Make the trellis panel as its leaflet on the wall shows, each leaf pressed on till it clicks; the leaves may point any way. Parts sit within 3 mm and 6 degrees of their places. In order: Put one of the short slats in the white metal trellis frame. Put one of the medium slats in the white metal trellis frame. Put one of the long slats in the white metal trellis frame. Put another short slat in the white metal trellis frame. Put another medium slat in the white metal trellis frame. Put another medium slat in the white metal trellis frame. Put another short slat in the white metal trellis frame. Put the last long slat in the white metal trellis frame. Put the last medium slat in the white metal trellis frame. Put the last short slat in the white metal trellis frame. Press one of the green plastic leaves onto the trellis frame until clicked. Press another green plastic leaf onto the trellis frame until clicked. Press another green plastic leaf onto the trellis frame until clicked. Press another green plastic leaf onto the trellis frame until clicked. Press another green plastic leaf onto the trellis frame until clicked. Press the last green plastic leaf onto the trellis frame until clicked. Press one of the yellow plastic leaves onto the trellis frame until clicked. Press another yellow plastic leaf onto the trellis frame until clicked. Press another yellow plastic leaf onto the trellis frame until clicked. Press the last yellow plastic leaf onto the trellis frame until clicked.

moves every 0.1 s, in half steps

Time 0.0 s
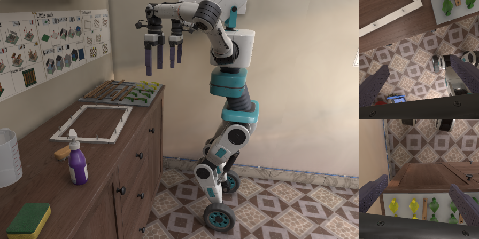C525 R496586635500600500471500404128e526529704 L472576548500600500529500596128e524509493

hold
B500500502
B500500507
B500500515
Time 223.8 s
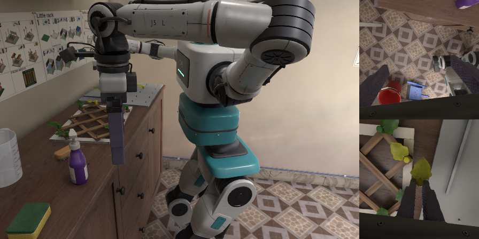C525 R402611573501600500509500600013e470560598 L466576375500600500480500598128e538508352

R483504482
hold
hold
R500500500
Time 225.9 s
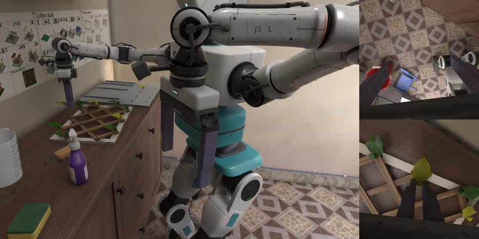C525 R377611520500600500476500597013e433560567 L503576357500600500450500586128e578508358

R502504504
R503504505
hold
R501502502
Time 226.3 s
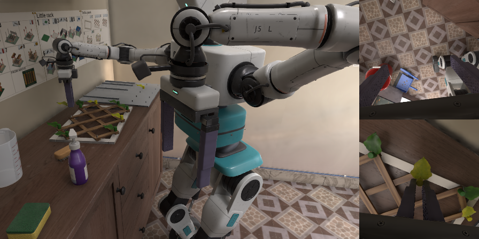C525 R378612520500600500476500597013e434560568 L503576357500600500450500586128e578508358

hold
hold
hold
R500510500
R500522500
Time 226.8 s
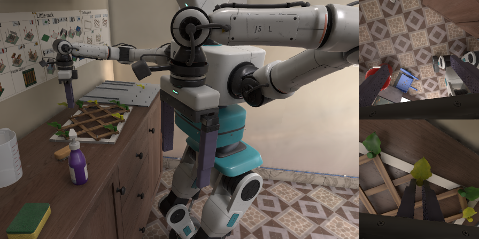C525 R378614520500600500476500597013e434561568 L503576357500600500450500586128e578508358

R500532500
R500536500
R500536500
R500530500
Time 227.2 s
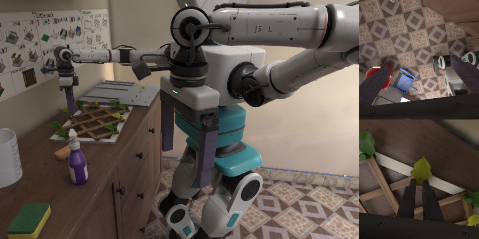C525 R378621520500600500476500597013e435562568 L503576357500600500450500586128e578508358

R500526500
R500522500
R500518500
R500518500
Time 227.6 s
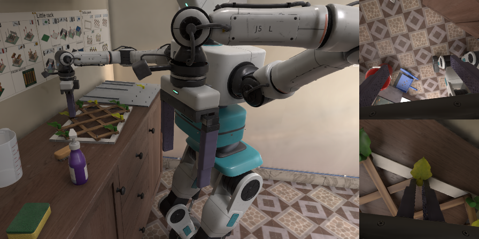C525 R378625520499600500476500597013e435563569 L503576357500600500450500586128e578508358

R500522500
R500528500
hold
R502520499
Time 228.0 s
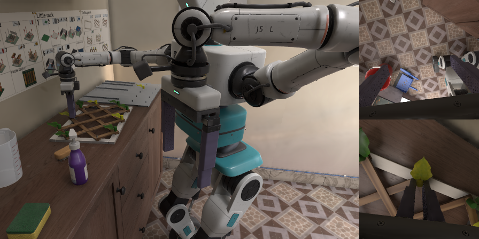C525 R378626520499600500476499597013e435564569 L504576357500600500450500586128e578508358

R503502501
R502488499
R502484499
R502484499
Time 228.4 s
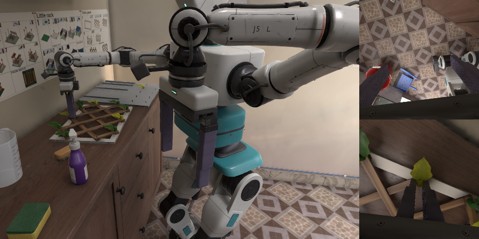C525 R378626520500600501476500597013e435564568 L503576358500600500450500586128e578508358

hold
hold
R502492499
R502498499500500500510
R502500499
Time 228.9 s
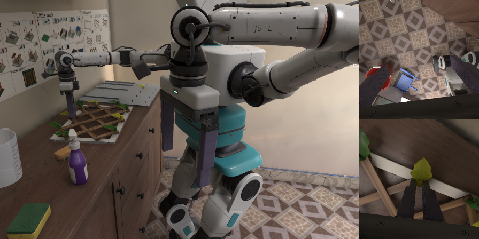C525 R378626520500600500476500597013e435564568 L503575357500600500450500586128e578508358

hold
hold
hold
hold
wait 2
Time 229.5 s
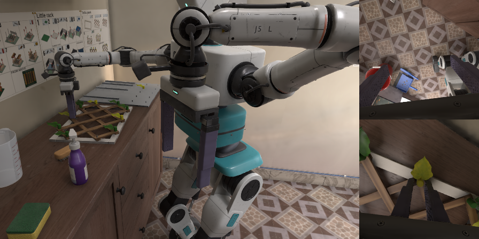C525 R378626520500600501476500597023e435564568 L503576357500600500450500586128e578508358

R500484500
R501464502
R507442515
R517430532500502500500
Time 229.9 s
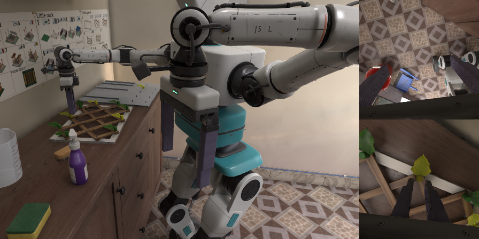C525 R378620521500600501476500597023e435562569 L503576357500600500450500586128e578508358

R531444558500504500500
R544468581500506500500
R549484592499506498500
R549490592499506498500
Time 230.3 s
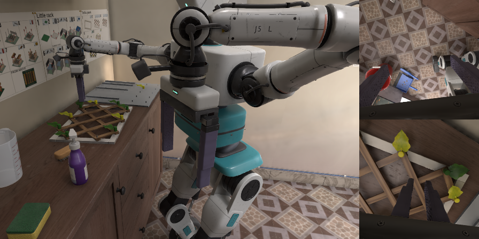C525 R387610537499600500480500598023e446555582 L503576358500600500450500586128e578508358

R549494592499508498500
R550496594500508500500
R550496594500508500500
R549496592501510497500e578462535
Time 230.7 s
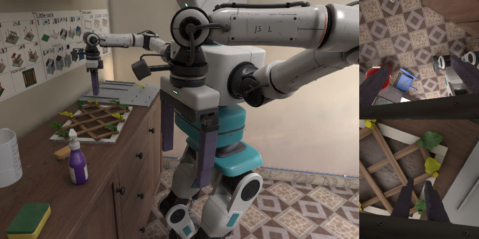C525 R398609558499600500485500599023e464545594 L503576357500600500450500586128e578508358

R549496592501510497500e574470528
R549498592500508500500
R550498594500510500500
R550498594500510500500
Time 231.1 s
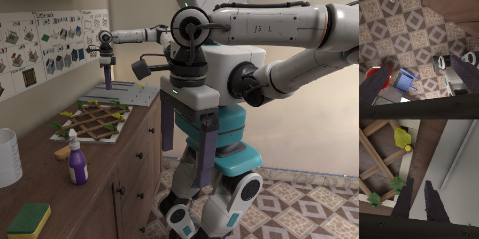C525 R409608578500600500493500600023e481538599 L503576357500600500450500586128e578508358

R549500592500510500500
R550500594502510499500
R548502595501510497500e552494503
R547504593499510498500e549500502
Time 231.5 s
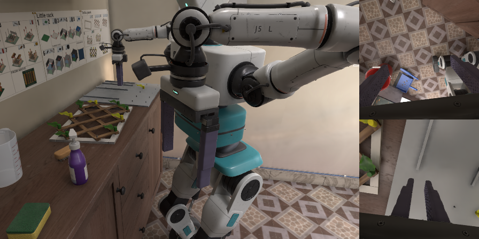C525 R420608598500600500500500600023e495534600 L503576357500600500450500586128e578508358

R549506592500508500500e542500500
R550508594502508499500e541498499
R549512592502508499500e530502499
R547514593502508499500e524508500
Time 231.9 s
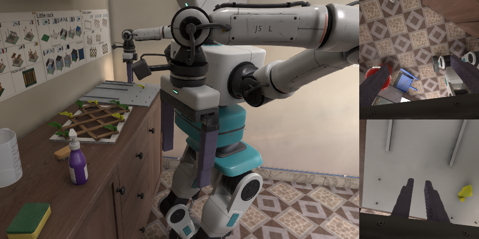C525 R431610618500600500507500600023e503534600 L503576357500600500450500586128e578508358

R547516593502508499500
R549516592502508499500
R546518587501506502500
R541516580501506502500
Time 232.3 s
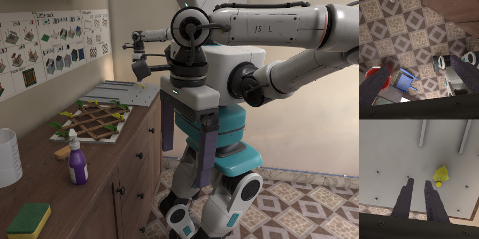C525 R440613635500600500512500599023e506537600 L503576357500600500450500586128e578508358

R533512562502504499500
R522510543502502499500
R511506524
hold
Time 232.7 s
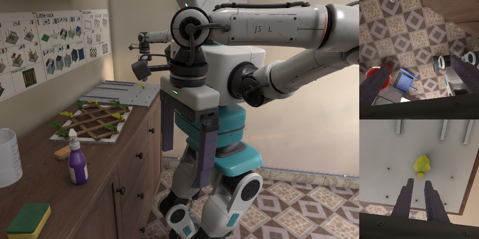C525 R447616648500600499514501599023e505539600 L503576357500600500450500586128e578508358

R501500502
hold
hold
hold
R497512499
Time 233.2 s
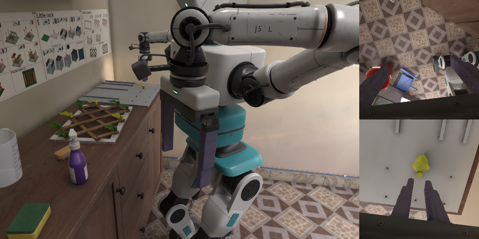C525 R447616648500600500514500599023e505539600 L503576357500600500450500586128e578508358

R496524500
R496534500
R497538499
R500536500e499520503
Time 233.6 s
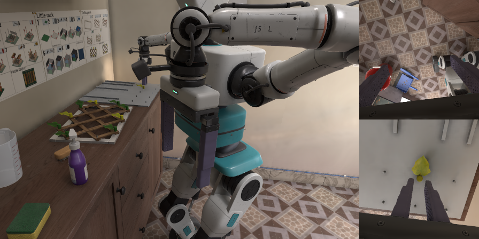C525 R446622648500600500514500599023e503541601 L503576357500600500450500586128e578508358

R500530500e499520503
R500524500
R500516500
R500508500
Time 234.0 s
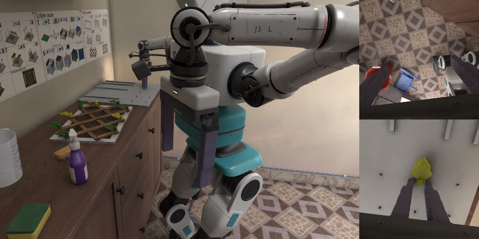C525 R447628648500600500514500599023e503544601 L503576357500600500450500586128e578508358

hold
hold
R500500500500500500477
hold
hold
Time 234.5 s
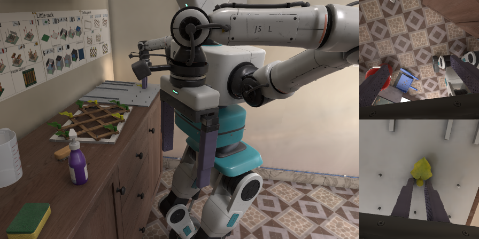C525 R446629648500600500514500599020e503545601 L503576357500600500450500586128e578508358

hold
hold
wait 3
R500482500
R500460500
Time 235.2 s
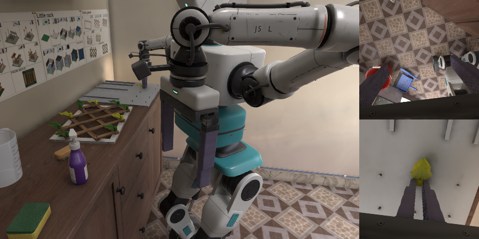C525 R446628648500600500514500599013e503544601 L503576357500600500450500586128e578508358

R499434489500498500500
R497418475
R494430443499494498500
R489454413499490498500e537472490
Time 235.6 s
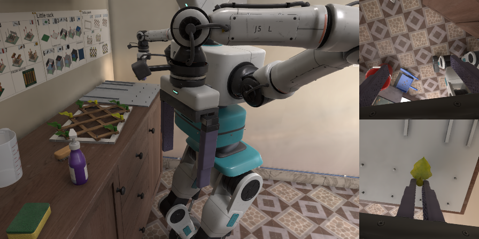C525 R446612642500600500512500599013e507536599 L503576357500600500450500586128e578508358

R485474395500488500500e540484491
R487488389498488501500
R487496389497486499500
R485496390497484499500
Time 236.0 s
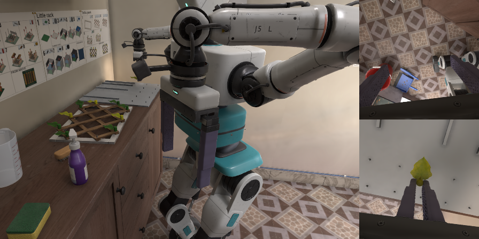C525 R442608619500600502502498600013e514532597 L503576357500600500450500586128e578508358

R484498389496484500500
R484498389496482500500e496498500
R484498389498482501500e488504503
R485498390498482501500
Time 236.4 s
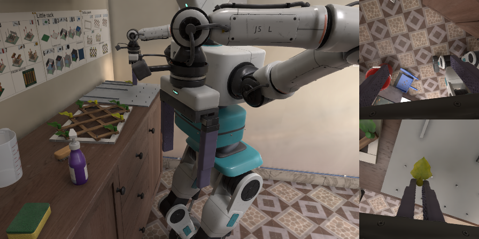C525 R439607598500600501491499600013e513530597 L503576357500600500450500586128e578508358

R485498390497482499500
R485500390497480499500
R484500389498480501500
R485500390498480501500
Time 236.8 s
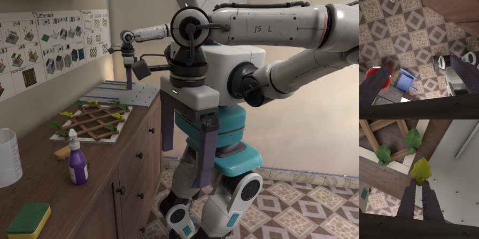C525 R435607571500600501475499597013e505530598 L503576357500600500450500586128e578508358

R485500390497480499500e426520507
R485500390497482499500
R485502390498482501500
R485504390500480500500
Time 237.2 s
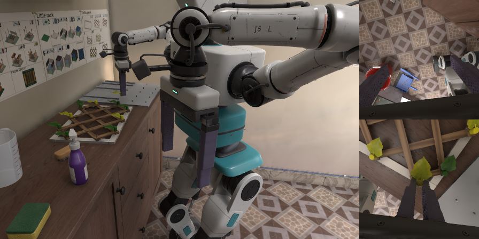C525 R432607547500600500461500592013e486534599 L503576358500600500450500586128e578508358

R485504390500480500500
R485504390497482499500
R485506390497482499500
R486506392500482500500
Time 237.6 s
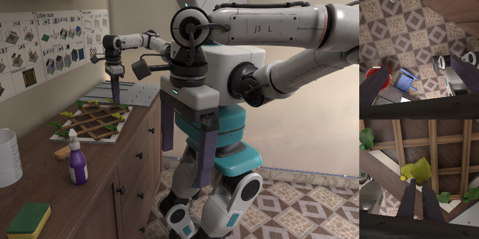C525 R428608523500600500448500586013e459547591 L503576358500600500450500586128e578508358

R485508390500484500500
R485508390498484501500e402566402
R485508390499484503500e417550400
R485508390499486503500e428532397
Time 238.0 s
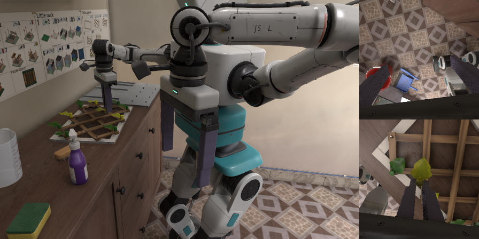C525 R425610500500600500438500579013e437562571 L503576357500600500450500586128e578508358

R486510392498488501500e442508401
R487508400498488501500e454486413
R491506423498490501500e469482437
R493506446e482490456
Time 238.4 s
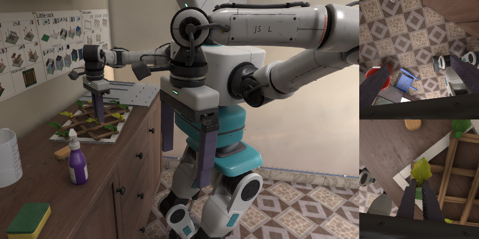C525 R422611481500600501432499574013e426562551 L503576357500600500450500586128e578508358

R496504471498498501500e492498477
Re497498495
hold
R500500500
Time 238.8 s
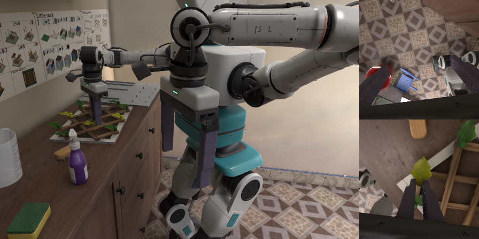C525 R421612475499600500431499573013e424561548 L503576357500600500450500586128e578508358

hold
hold
R500512500
R501524502
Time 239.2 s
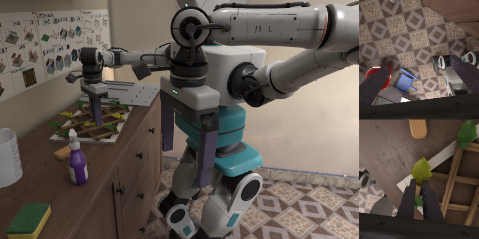C525 R421613475500600500431500573013e424562548 L503576357500600500450500586128e578508358

R501532502
R500536500
R500536500
R500532500
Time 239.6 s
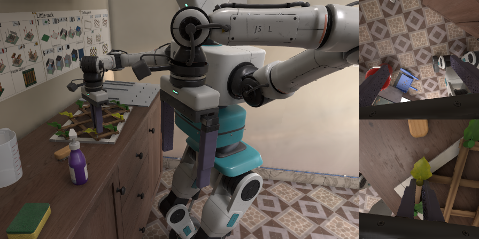C525 R421621475500600500431500573013e425565549 L503576357500600500450500586128e578508358

R500528500
R500522500
R500518500
R502518499
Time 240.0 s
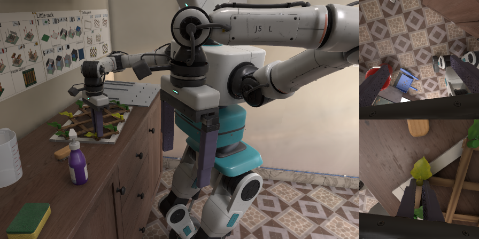C525 R421625475499600500431500573013e426566550 L503576358500600500450500586128e578508358

R502522499
R500528500
hold
R503518501501500497500
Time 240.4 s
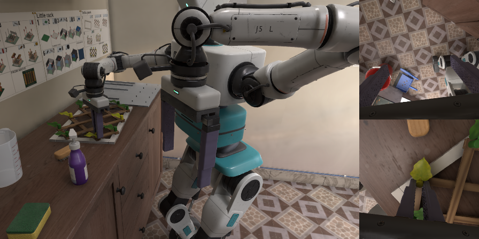C525 R421626475499600499431500573013e426567550 L503576358500600500450500586128e578508358

R503500501
R503484501
R503482501
R500482500
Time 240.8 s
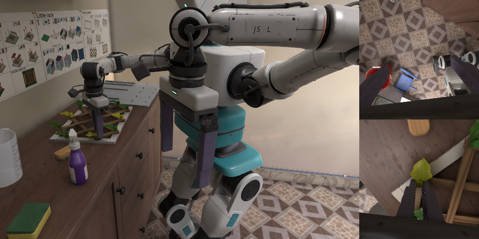C525 R421626475500600500431500573013e426567550 L503576357500600500450500586128e578509358

R499482498
hold
hold
hold
R499496498
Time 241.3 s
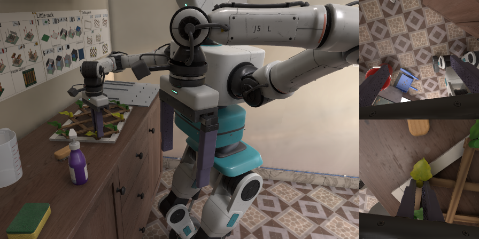C525 R421625476500600500431500573013e426566550 L503576357500600500450500586128e578508358

R499502498498500501517
R500500500
hold
hold
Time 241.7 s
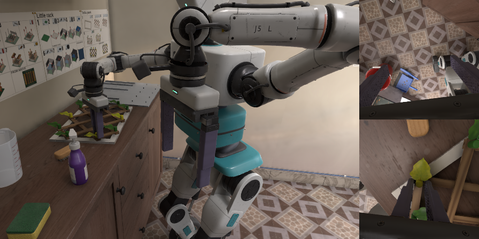C525 R421625475500600499431500573022e426567550 L503576357500600500450500586128e578508358

hold
R503504501502500499500
hold
hold
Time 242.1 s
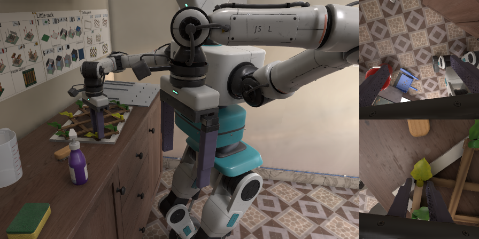C525 R421625475500600500431500573030e426567550 L503576357500600500450500586128e578508358

hold
R500484500
R499464503
R499440512497502499500
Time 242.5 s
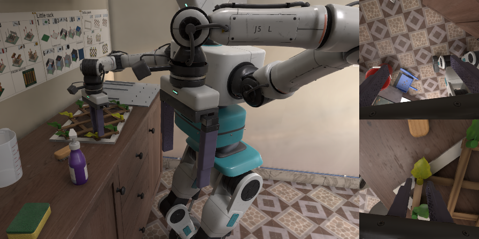C525 R421623475500600500431500573030e426565550 L503576357500600500450500586128e578508358

R497424528495504498540
R494430553489510496540
R491448577484516494540
R490462588480520494540
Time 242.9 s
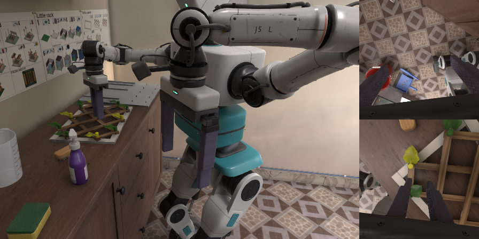C525 R420607486502600491437508577040e431559564 L503576357500600500450500586128e578508358

R490468588477524493540
R488470585475524494540
R488470580475524494540
R487470577474524496540
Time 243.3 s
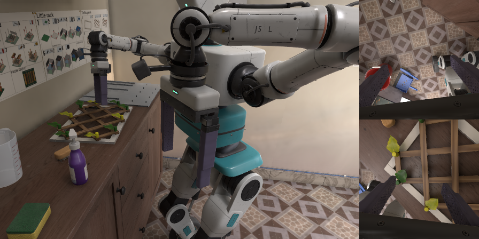C525 R418600505503596472452526584105e452551587 L503576357500600500450500586128e578508358

R486470575474524496522
R487472577475524498500e606468548
R487472577475524498500
R487470577474524501500
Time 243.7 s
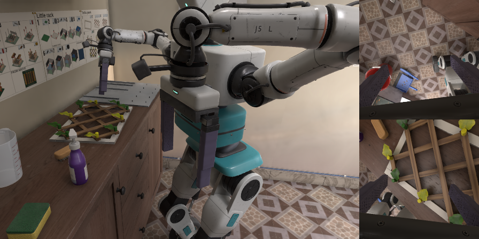C525 R415594521497589454468543584127e476544598 L503576357500600500450500586128e578508358

R486470579474526501500
R484468584475526503500
R481466588475524503500
R483466587478520504500e548514504
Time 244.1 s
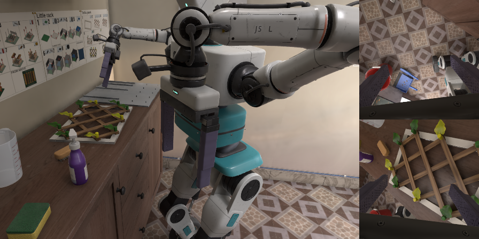C525 R412588537486579440481557580127e494542601 L503576357500600500450500586128e578508358

R485470582482518504500e537518503
R489478562488512503500
R492486541494508501500
R497494521
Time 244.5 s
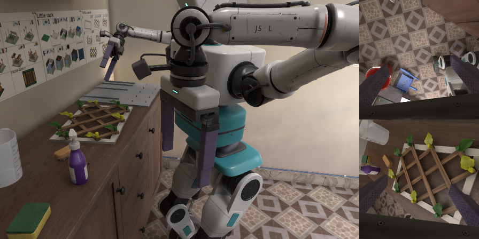C525 R409582554477570433489567573127e499545601 L503576358500600500450500586128e578508358

R499498507
R500500500500500500500
R500500500
hold
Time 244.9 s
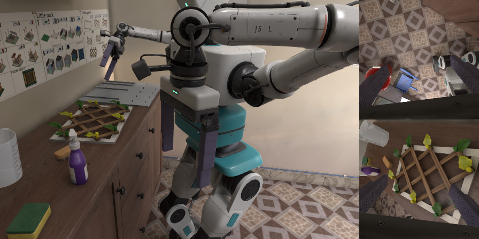C525 R409581554476570432489567573127e500545601 L503576357500600500450500586128e578508358

hold
hold
hold
hold
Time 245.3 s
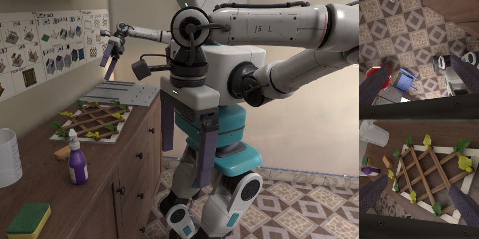C525 R409581555476570433489567573127e500545601 L503576357500600500450500586128e578508358

done
